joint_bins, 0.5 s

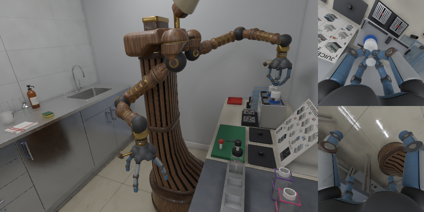R joints -6 -58 70 129 53 -97 -132, 3 -617 56, 0 0 -100, 0 100 0, 195, tips 0 -110 179, 109 0 179, 0 109 179, -109 0 179. L joints 41 105 -98 100 -76 80 -142, 693 179 332, 0 1 -100, -95 32 1, 12, tips 0 15 178, 16 0 178, 0 -16 178, -16 1 178. Torso joints 368. Base. Camera 383 -1243 695, -37 86 -36, 93 36 -9

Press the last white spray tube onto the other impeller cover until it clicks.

128 128 128 128 128 128 128 255 128 128 128 128 128 128 128 128 128 128 128 128 129 126 127 128 127 126 128 1 128 120 122 116 127 118 128 140 118 140 128 119 128 128 128 128
